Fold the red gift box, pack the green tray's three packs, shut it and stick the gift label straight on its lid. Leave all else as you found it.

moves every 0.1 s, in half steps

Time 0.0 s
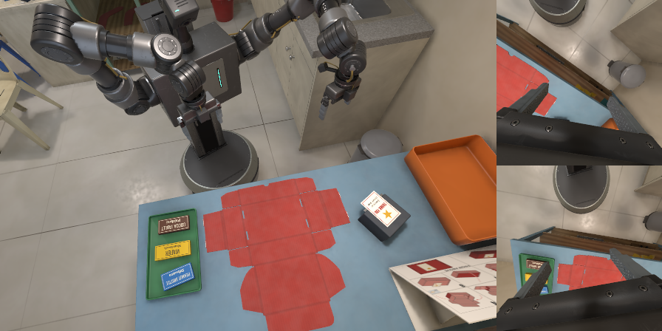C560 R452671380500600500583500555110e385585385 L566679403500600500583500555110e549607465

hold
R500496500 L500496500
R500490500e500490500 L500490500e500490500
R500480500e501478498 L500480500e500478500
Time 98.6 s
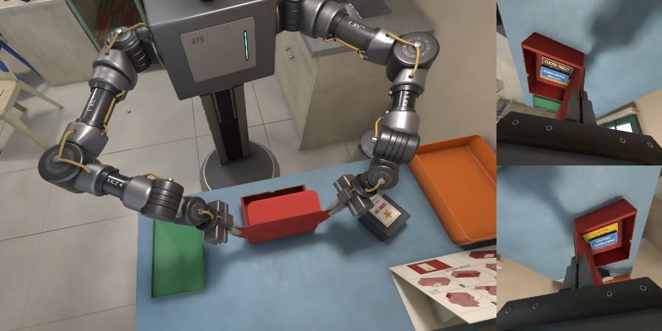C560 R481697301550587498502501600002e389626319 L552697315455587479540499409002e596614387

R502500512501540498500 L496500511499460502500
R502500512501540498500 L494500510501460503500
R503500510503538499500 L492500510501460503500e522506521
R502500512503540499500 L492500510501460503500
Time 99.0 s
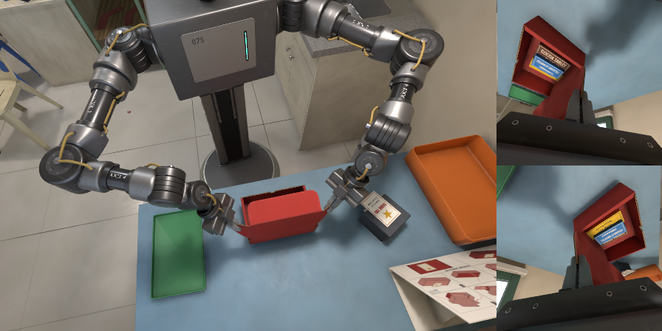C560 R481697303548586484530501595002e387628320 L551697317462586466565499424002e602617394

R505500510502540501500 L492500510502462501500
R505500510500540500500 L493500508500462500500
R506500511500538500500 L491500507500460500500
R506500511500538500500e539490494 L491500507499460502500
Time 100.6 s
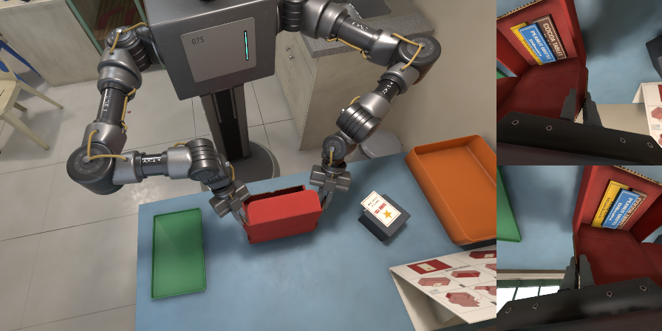C560 R484697307532586460577501564012e406625318 L547697320486586451596499471020e601619393

R476496506502464501500 L518496516500536500500
R463494511502462501500 L526494525500538500500e531488542
R454492514500462500500 L537490532500538500500
R450490513500462500500e411494512 L541490531500538500500
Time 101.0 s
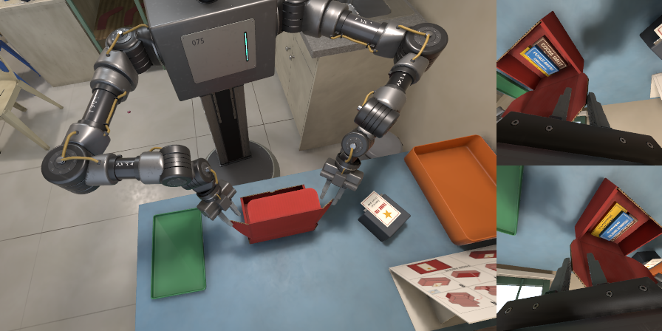C560 R476696310541586471557501582030e390626319 L553695325473586457584499446030e607618401

R452490502500462500500 L541490521500538500500
R459494490500462500500 L542496508500538500500
R472498472502464501500 L537498487501536498500
R483496455502466501526 L535494466503534499526
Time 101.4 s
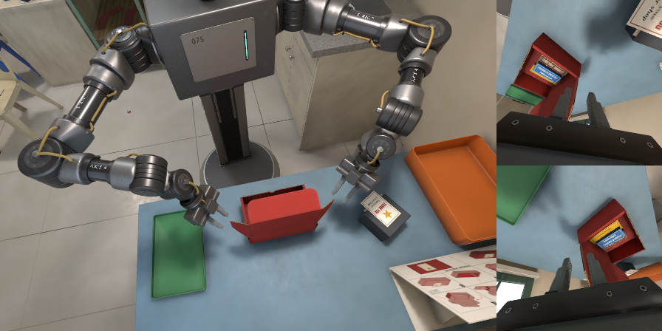C560 R469694306547587483533501595030e376625322 L562694325463586466566499425030e610616405

R491494447500468500500 L529494453502532501500
R493494446500468500500 L527496453500532500500
R500496446500466500500 L521498452500532500500
R509498450500466500500 L513498449501532498500
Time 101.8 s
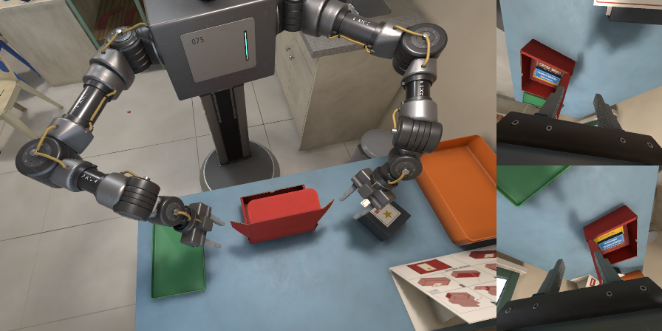C560 R468693295550587495509500600056e376623322 L567693315455586476547500412056e602614394

R523504458500468500500 L496504451501532498500
R535508471502468501500 L478508457500532500500
R542510491500470500500 L465510475500532500500
R543506511500472500503 L457508494500528500500
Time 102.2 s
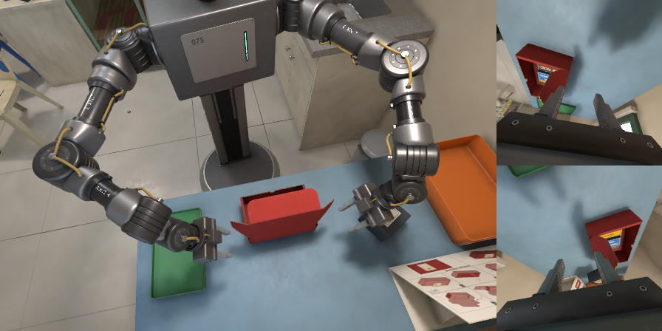C560 R475695290550586508486499599056e388622319 L561695307451586488525500403056e588613380

R530504527501482492500 L461504511499518508503
R518500531503494482500e474518507 L470500521495506517500
R511500532506500474500 L476500523495500524500
R515498532507500472500 L474498522493500528500
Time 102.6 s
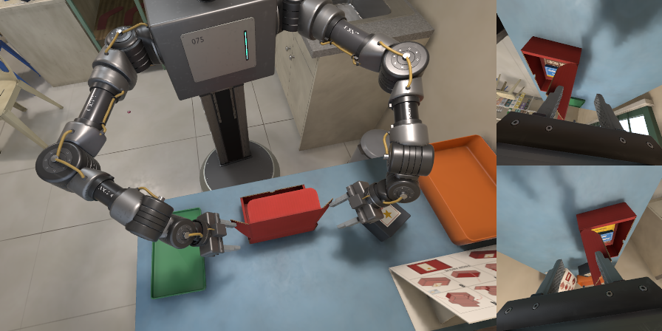C560 R479695295558580512480499598059e387626319 L556695311442580489520500402059e590616381

R521500528505500472500 L470500516493500529500
R526500525505500470500 L465500512495500530500
R531500525507500471500 L461500511495500528500
R532500523507500472500 L460498510493500528500
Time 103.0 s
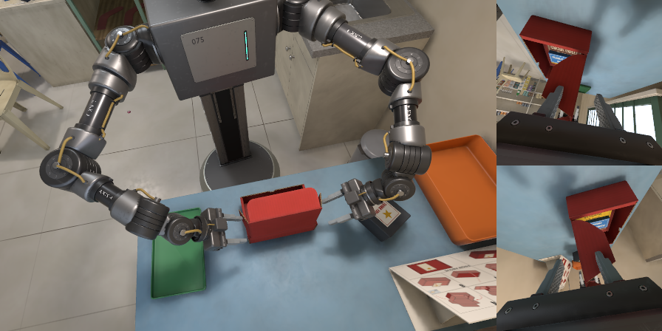C560 R485695301575564516480499598059e380635322 L548695314425564486519500402059e595624386

R532498521506502474500 L460498508493498528500
R532498521503502475473 L463498507494498526473
R528500522500500478500 L467502508493500519500
R516502519497500486460 L477502508491500512460
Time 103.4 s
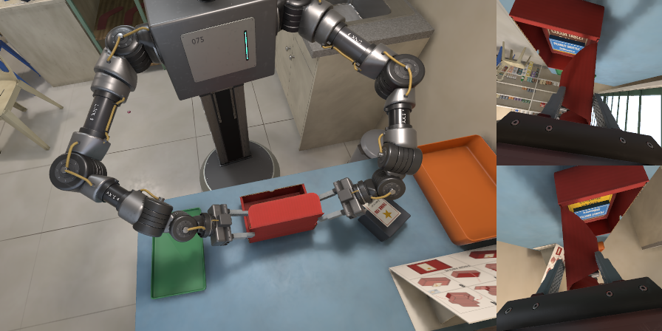C560 R491695306584552517480501598051e379643325 L541695316416551483519499402044e597633391

R509502506497500492460 L489500500494500504460
R506500491497500497460 L497500490497500501463
R504500484500500500470 L500500483
R505500483 L500500483
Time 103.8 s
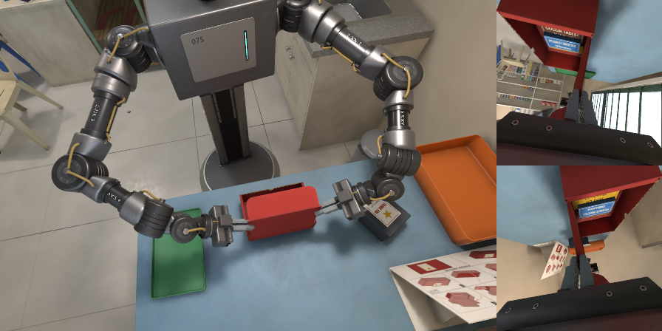C560 R492695304585550516480503598005e379644325 L540695314415550482519497402004e597634390

R506500485 L502500484
R505500487 L501500486
hold
hold
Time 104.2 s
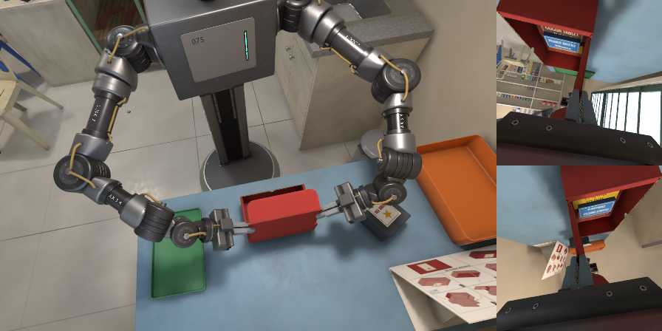C560 R492695302585550517479503598004e381644325 L541695312415549482519497402004e595634388

hold
R499502514484502496500 L496502511484498496500
R495504528468502494500 L492504527469498492500e550512565
R493508538461502491500 L490508537461498491500e554518575
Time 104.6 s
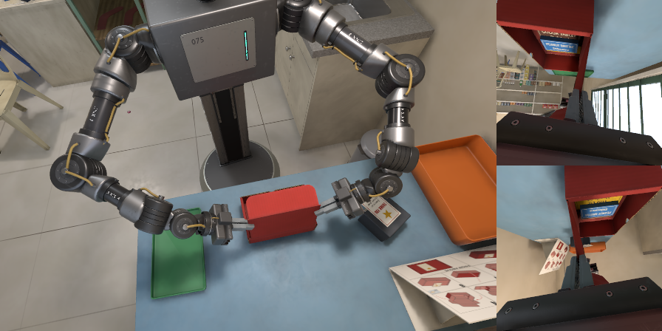C560 R492695305586550511479514597004e377645326 L540695314416550477518486403004e599635394

R493510538461502491500 L490510537460498493500e546520570
R495514535461502491500e466522521 L491514533460498493500
R496516533463502490500e470524521 L492516531462498493500
R496520533463502490500e473532524 L492518531462498494500
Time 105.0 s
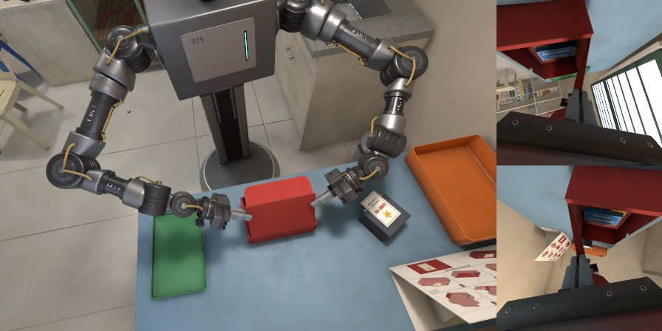C560 R490698313589545495482546587004e370649330 L539698323420545461517454413004e608638407

R496522533463500490500 L492522531464500494500
R496524531462500492500 L492524531464500494500
R495526530462500492500 L493526529461500495500
R495528528463500490500 L493528528461500495500
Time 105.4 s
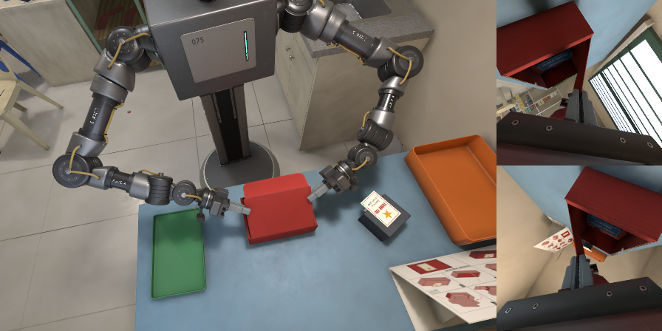C560 R489702318591538485484566573004e365657336 L538702328422538451514433427004e611645417

R496530526463500490500 L492530525464500494500
R497532525463500490500 L493532523464500494500
R498530521467500491500 L494530521465500495500
R499520514479500494500 L497520514477500498500
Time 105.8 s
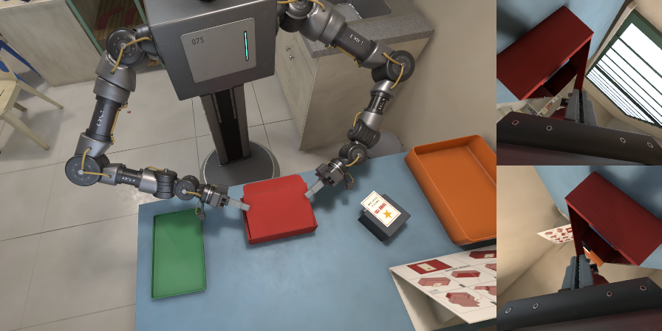C560 R488708323593527475489586550004e364667343 L537708333424526441509414450003e611652423

R502510507 L498508506
hold
R502502501 L498502499
R502502501501500498520
hold
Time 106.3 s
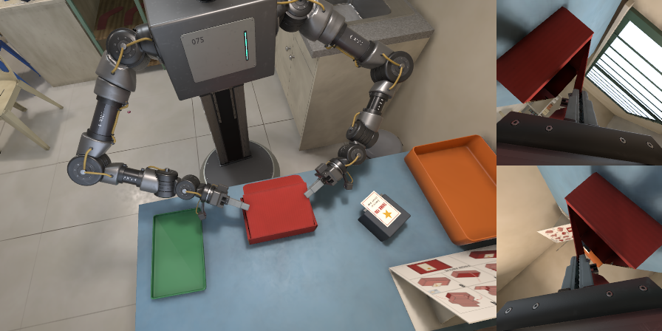C560 R488709324593526475489587549009e364669344 L537709334424526441509413451003e610654424

hold
hold
R498500499
R486496503
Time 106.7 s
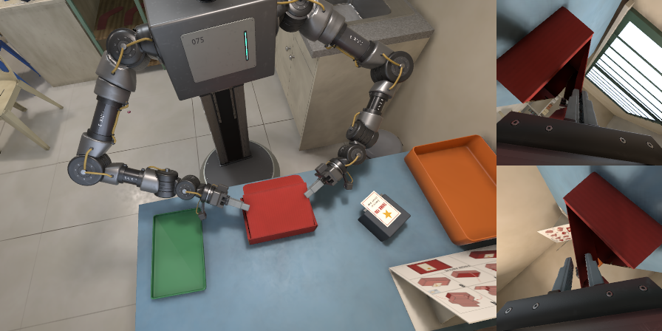C560 R488709324593525475490587549024e364669345 L537709334424526440509413451003e610654424

R471490508
R461488511
R461488511502500501500
R471480508510506513500
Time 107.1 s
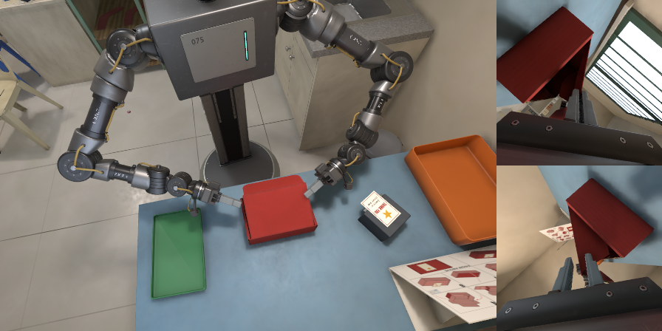C560 R480707326593527474489586550024e357666347 L537709334424526440509413451003e610654424

R483470506516510524500e486450475
R489462506521514530500
R488464508520514531500
R492464510520514531500
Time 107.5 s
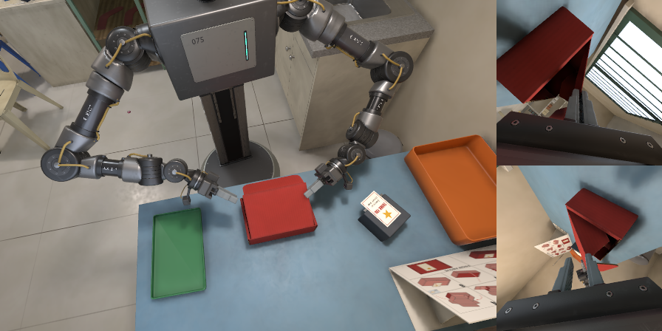C560 R478700328584546471479576562024e356655341 L537709334424526440509413451003e610654424

R496464509520512531540
R506466511522512532540
R515466512522514532540
R523474513522514532540
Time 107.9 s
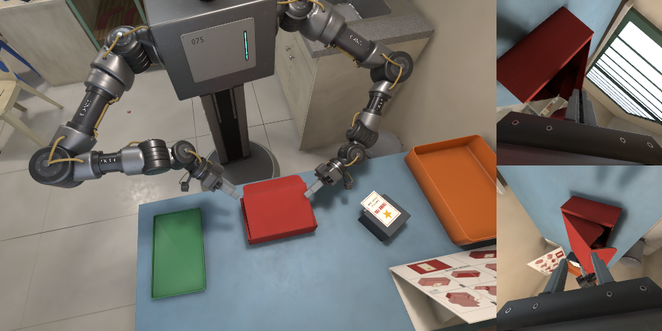C560 R478692330569567473471560574044e370637326 L536709334424526440509413451003e610654424

R529480514521514534534
R532486512521516534500e654382460
R536490512521516534500
R536496512521516534500
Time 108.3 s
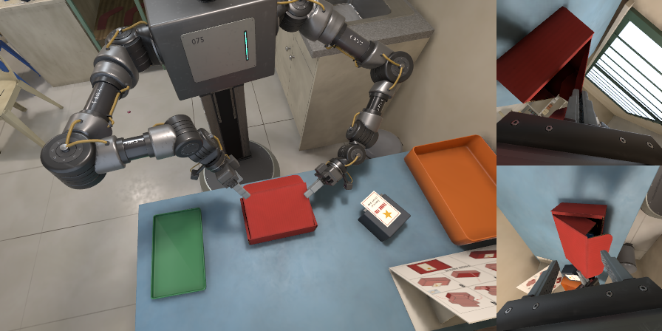C560 R486689333547585479468539586078e399615317 L537709334424526441509413451003e610654424

R536500512519514533500
R538502513520514531500
R538506513520514531500
R537510510520514531500
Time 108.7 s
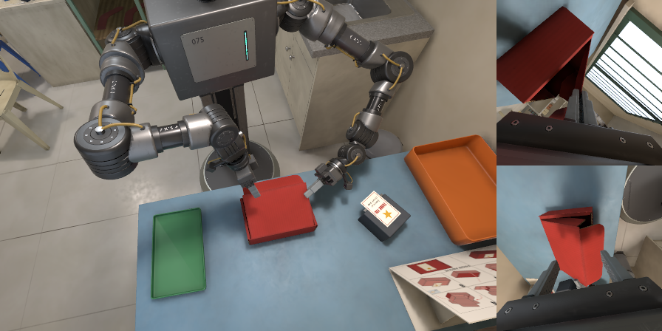C560 R493690336525596488471519594078e421606319 L536709334424526441509413451003e610654424

R537512510521514530500
R535518509522514530500e591480531
R536520508521512530500e591480536
R538520507513508522500e582488537
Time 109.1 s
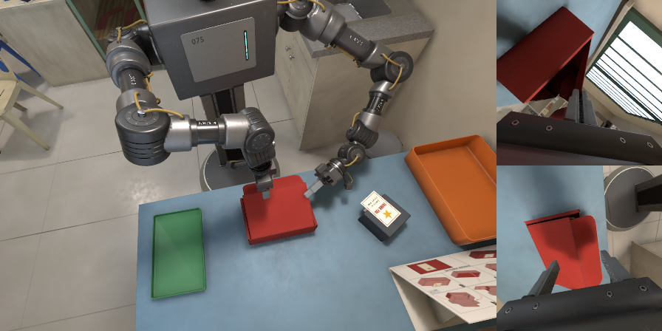C560 R501693337503600502479498598078e441603325 L536709334424526441509413451003e610654424

R538522508507506514500e565496532
R524514505504504506500e539496522
hold
hold
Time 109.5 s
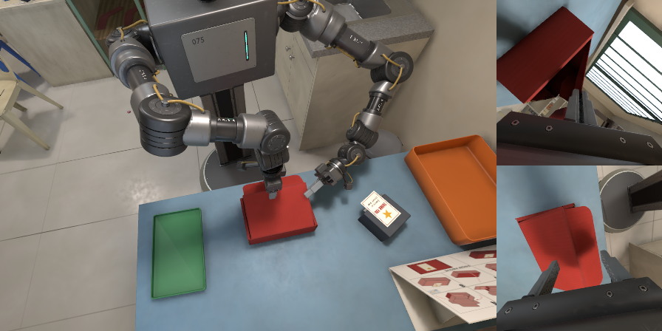C560 R505696338499600505481495598078e450602330 L536709334424525441509413451003e610654424

hold
hold
hold
R498526499
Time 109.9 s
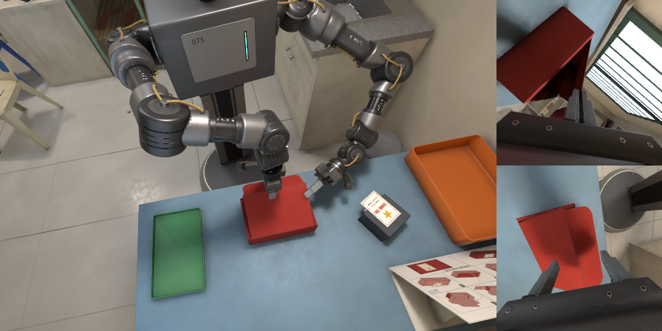C560 R505696338499600505481495598078e450602330 L536709334424526441509413451003e610654424

R499550497
R499556497
R499546497498498499492
R499530497490498498500
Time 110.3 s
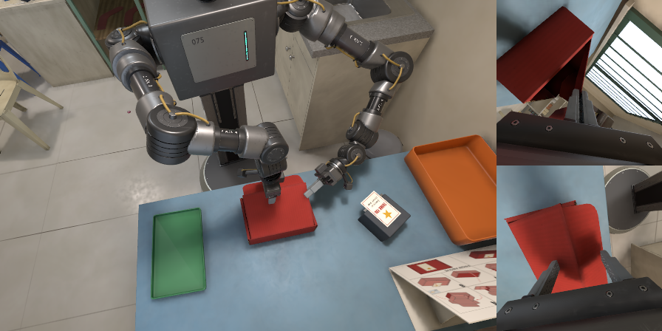C560 R505707338499600504480496598078e451610330 L536709334424526441509413451003e610654424

R500516496480500496500
R501508496476500495500
R501508496474500494494
R500510494472500493500
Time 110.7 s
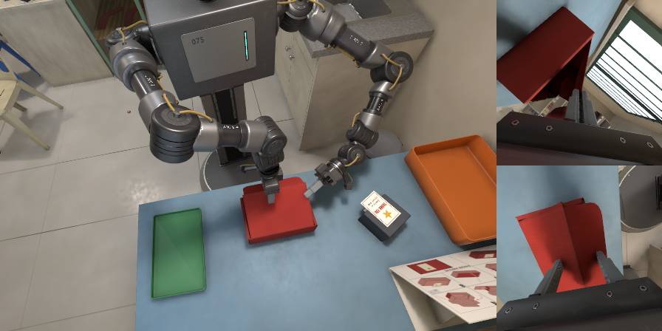C560 R505709337503599486480514597064e453610330 L536709334423526441509413451003e610654424

R501510492468500494493e526494517
R502510490464500492500
R502508490464500492490
R503508488464500492493
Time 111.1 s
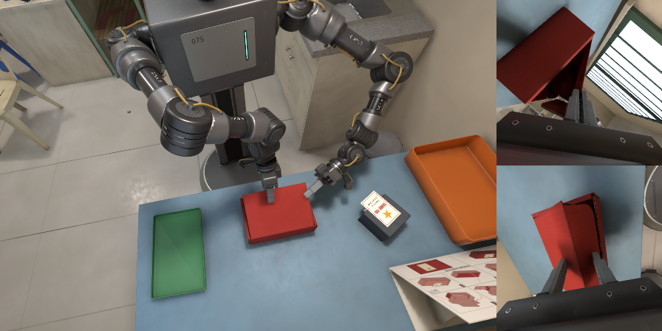C560 R506710335508592462482539590047e459610334 L536709334423526441508413451004e610654424

R502508490468500494500
R500504494480500496500
R500504496 L500500500
R498510499494500500500 L497506503493500502500
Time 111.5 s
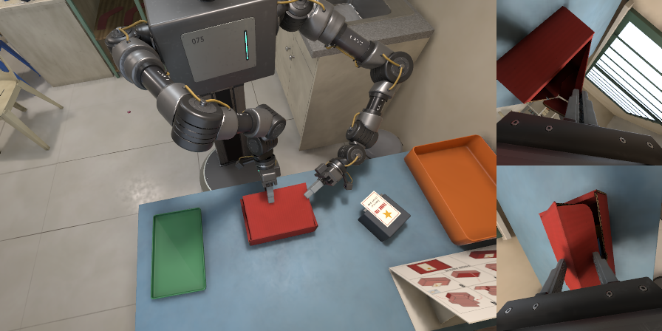C560 R506710334510586451483550585050e464611338 L537709333424525440509413452003e610654424

R499518504488500497500 L495512507486500499500
R499524508484500496500 L496518509481500499500
R500524506482500497500 L497516507483502500500
R500516504488500497500 L498512506489502500500
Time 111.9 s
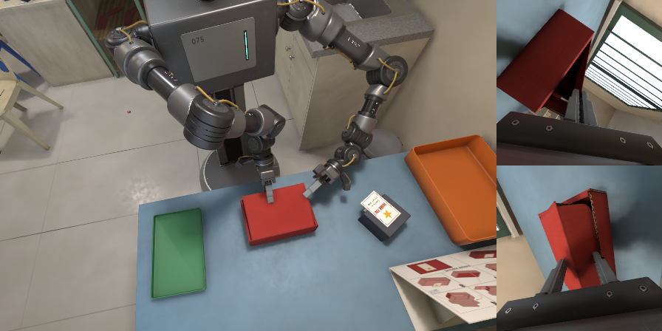C560 R506715335512580441484560578050e469616343 L536712335425519437507407464003e608658426

R499506502
hold
hold
L497500501501500503520
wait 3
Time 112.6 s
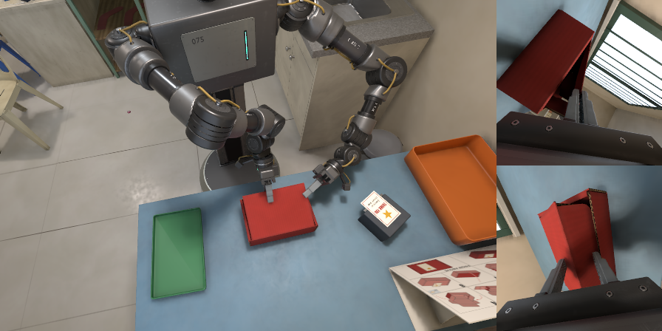C560 R506715335512579441484561578050e470617343 L536713335425519437507407464003e608659426

hold
hold
hold
hold
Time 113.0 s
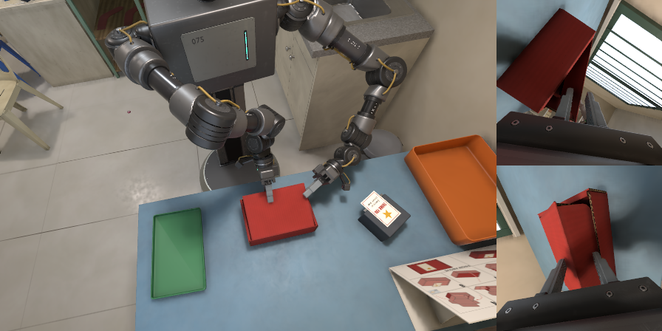C560 R506715335512579441484561578050e470617343 L536713335424518437507407464024e608659426

L505496504
L518494514
L528492522
L532492528
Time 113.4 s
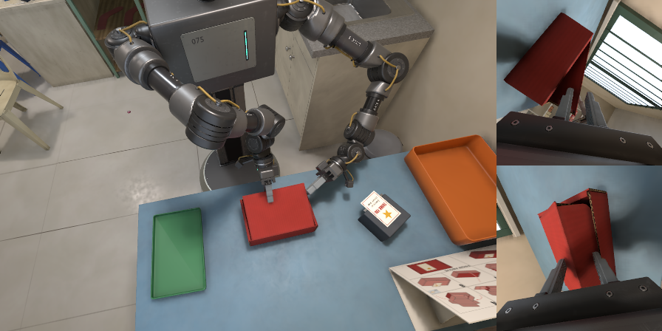C560 R506715335512579441484561578050e470617343 L540711338424518437507407464023e610657429

R499504508504500501520 L538490528501492498511
R496510522512500503500 L549484528500480496500
R493518529524500505500 L563486527498468495500e522476558
R494522526532502506500 L571496522498464493500e517484556
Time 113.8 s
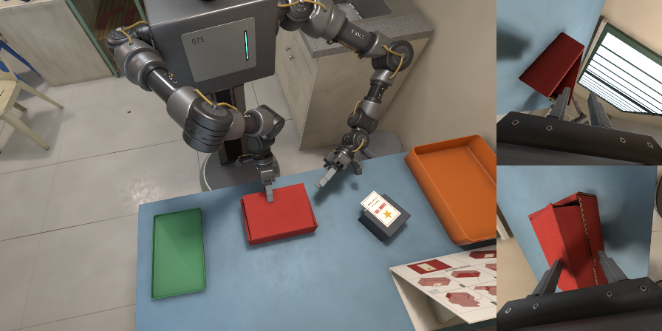C560 R505718339510586450483551584071e468618342 L551709344436520426510407466034e614653439

R496524516536502508500e460500465 L576508515498464493500e508496550
R497524512536500508500e457510466 L575514510498464493500e503502542
R500522506530498505500e457524468 L575516510498464493500
R499522504520500504500e469532479 L576514509497462492500
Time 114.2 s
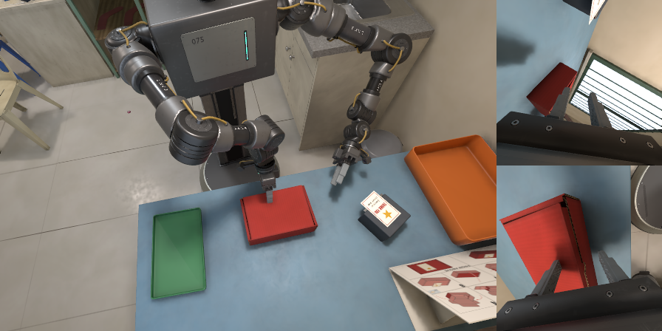C560 R504722342506595471481530594070e460620335 L568712346459522412514406470034e616652448

R497520501512500503500e481526488 L578514509497462492500
R499516502506500500500 L577514511498464493500
R500512500504500500500 L577514511498464493500
R500506500502500501500 L574516510498464493500
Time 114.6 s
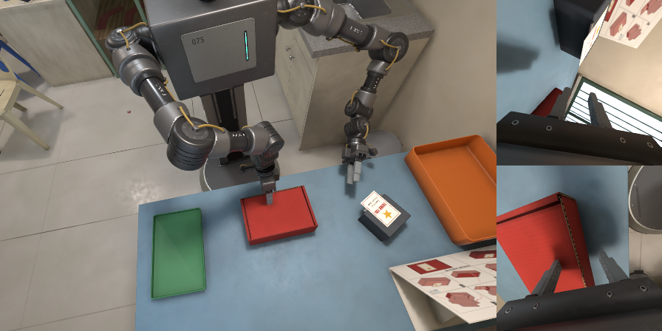C560 R504725342505597475481526595070e457624334 L584715348484522404516404475034e615654453

R498490499 L572514509498464495500
R498466499 L568514507498466495500
R496440494503500499500 L549510506498474495500
R492424488508500497500e475430482 L523504502
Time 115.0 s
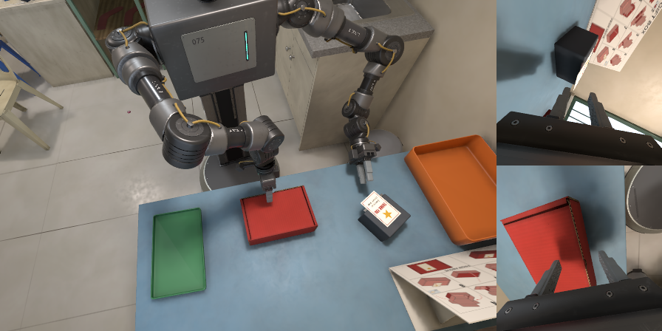C560 R504717341506597476481525595070e456620332 L596717350505521402517404480034e613658455

R479426470511500494460
R463442447516498491460
R451468429521498491460
R446480419521498491460
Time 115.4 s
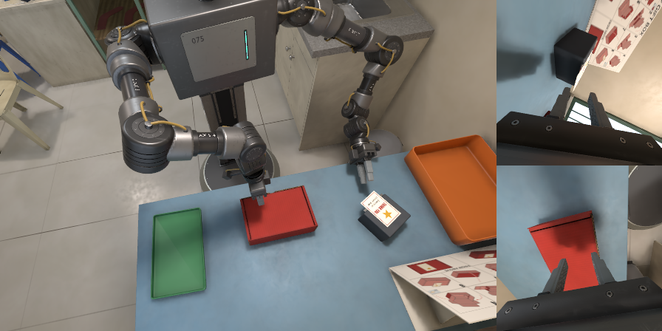C560 R496706330512599488481514597038e439609324 L596717350506521402517403480034e613658455

R446488419521498491460
R447490423519498490469
R452490432517498490500e414496483
R459490441514500491500
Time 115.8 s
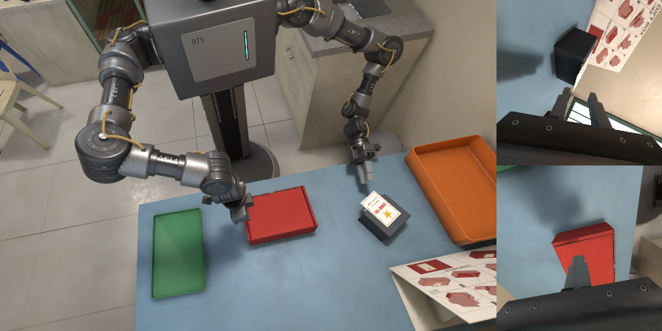C560 R485704315519598501480503598000e418609318 L596717349506521402517403480034e613658455

R473494459510500495500
R488496480
hold
hold
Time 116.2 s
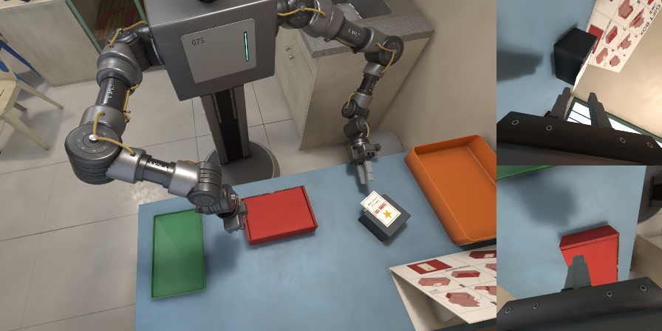C560 R483703311520598505480500598000e414609318 L597717349506521402517403480034e613658455

L499500502
hold
L499500497
L501504481
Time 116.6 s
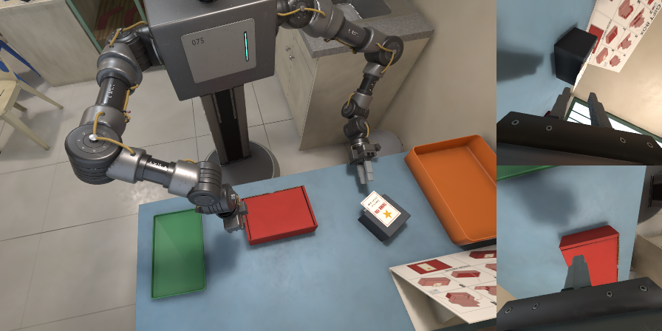C560 R482703311520598504480500598000e414609318 L596717349506521402517403480034e613658455

L503508460e494510467
L502510445
L502510441
L500510451
